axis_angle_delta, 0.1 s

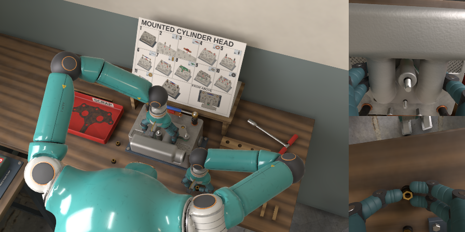R 302 -157 2, 0 1 -100, 17 99 1, 10, tips 0 -15 130, 12 12 131, -12 12 131. L 398 13 167, 1 1 -100, 9 100 1, 93, tips 0 56 146, 12 -54 147, -12 -54 147. Base. Camera -427 -299 1531, 55 17 -82, 27 -96 -2

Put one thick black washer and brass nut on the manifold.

right position: 0.0 0.0 0.0; gripper: 0.0; thumb: 0.0 0.2 -0.2; index: 0.0 -0.2 0.0; middle: 0.0 -0.2 -0.2
left position: 0.0 -0.1 0.3; rotation: -0.86 -0.19 0.47 0.2; gripper: 7.8; thumb: 0.0 -3.7 -0.4; index: 0.0 2.9 -0.2; middle: 0.0 2.7 -0.2
base: 0.0 0.0 0.0
